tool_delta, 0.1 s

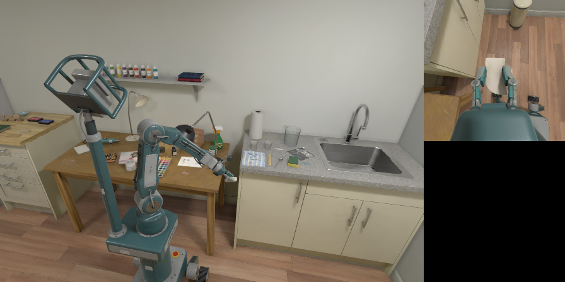R 119 793 1056, 76 64 -5, -6 -1 -100, 29. Base. Camera 1806, 0 47 88, 100 -1 0

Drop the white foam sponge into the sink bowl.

R500500500500500500499 B498434518
